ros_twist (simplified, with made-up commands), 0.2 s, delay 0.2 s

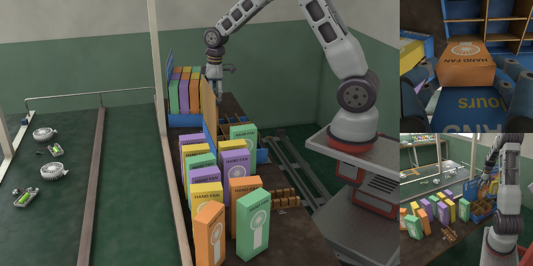R 455 -533 194, 8 -6 -99, 59 81 0, 81, tips 18 -49 147, 18 48 147, -18 48 147, -18 -49 147. Base. Camera 1546 492 834, -62 -63 -47, -70 72 -4

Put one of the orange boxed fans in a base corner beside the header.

twist: {linear: {x: -0.001, y: 0.002, z: -0.002}, angular: {x: 0.00, y: 0.00, z: 0.00}}
gripper: {position: 0.066}
thumb: {thumb_x: 0.000, thumb_y: 0.000, thumb_z: 0.000}
index: {index_x: 0.000, index_y: 0.000, index_z: 0.000}
middle: {middle_x: 0.000, middle_y: 0.000, middle_z: 0.000}
ring: {ring_x: 0.000, ring_y: 0.000, ring_z: 0.000}
cmd_vel: {linear: {x: 0.000, y: 0.000}, angular: {z: 0.00}}
